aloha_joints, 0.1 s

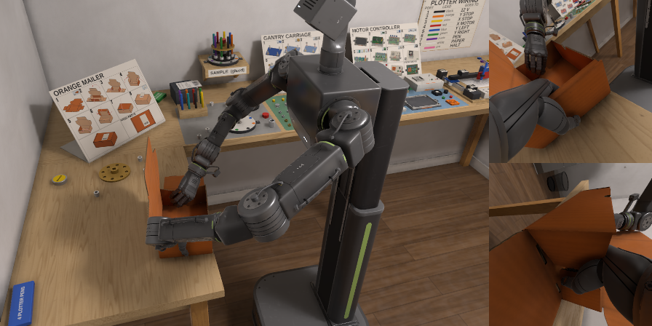R joints 34 41 -67 106 20 -35 -23, 506 -77 869, 66 -10 -74, 14 99 0, 0, tips 13 32 104, 18 42 106, 4 42 104, -10 40 101, -22 39 91. L joints 71 32 -100 64 125 -65 -82, 499 139 868, -18 5 -98, 21 98 1, 13, tips 13 -30 103, 17 -55 104, 4 -56 103, -10 -58 102, -23 -58 92. Torso joints 801. Base. Camera 522 986 1769, -18 -80 -57, -98 22 1
[1.238, 0.561, -1.742, 1.120, 2.180, -1.136, -1.425, 0.17, 0.013, -0.030, 0.103, 0.017, -0.055, 0.104, 0.004, -0.056, 0.103, -0.010, -0.058, 0.102, -0.023, -0.058, 0.092, 0.585, 0.720, -1.174, 1.857, 0.344, -0.612, -0.394, 0.00, 0.013, 0.032, 0.104, 0.018, 0.042, 0.106, 0.004, 0.042, 0.104, -0.010, 0.040, 0.101, -0.022, 0.039, 0.091, 0.801, 0.000, 0.000, 0.000]

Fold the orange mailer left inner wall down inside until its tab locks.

[1.236, 0.560, -1.738, 1.112, 2.188, -1.140, -1.428, 0.00, 0.015, -0.048, 0.096, 0.017, -0.045, 0.102, 0.004, -0.053, 0.103, -0.010, -0.056, 0.101, -0.023, -0.056, 0.092, 0.574, 0.715, -1.172, 1.843, 0.325, -0.593, -0.394, 0.00, 0.017, 0.056, 0.094, 0.015, 0.021, 0.094, 0.004, 0.039, 0.102, -0.010, 0.038, 0.100, -0.022, 0.038, 0.091, 0.801, 0.000, 0.000, 0.000]
